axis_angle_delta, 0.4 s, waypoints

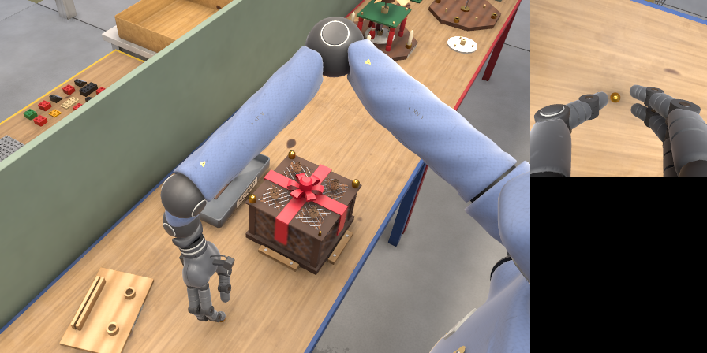R 625 59 72, -34 -1 -94, -26 96 9, 32, tips 0 -27 177, 15 26 178, -15 30 178. Base. Camera 171 504 1161, 41 -56 -72, -79 -61 2

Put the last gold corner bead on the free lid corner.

position: -0.1 -0.1 -0.1; rotation: 0.15 -0.58 0.80 31.2; gripper: 1.9; thumb: 0.0 0.8 -0.3; index: 0.0 -0.7 -0.2; middle: 0.0 -0.7 -0.2
